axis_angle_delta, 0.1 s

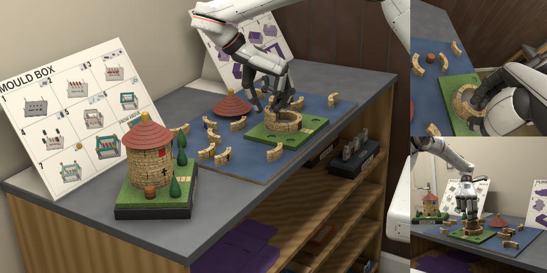R 551 -70 87, -3 0 -100, -86 -50 3, 25, tips 22 43 177, 34 88 178, 9 90 178, -14 60 81, -31 58 74. Base. Camera 31 1316 708, 41 -80 -43, -90 -43 -6

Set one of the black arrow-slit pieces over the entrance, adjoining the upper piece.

position: 0.5 2.9 2.0; rotation: -0.01 -0.17 -0.99 3.9; gripper: 3.1; thumb: 0.0 -0.3 0.0; index: 0.0 0.4 0.0; middle: 0.0 0.2 0.0; ring: 0.0 -0.2 0.7; little: 0.0 -0.2 0.6
base: 0.0 0.0 0.0
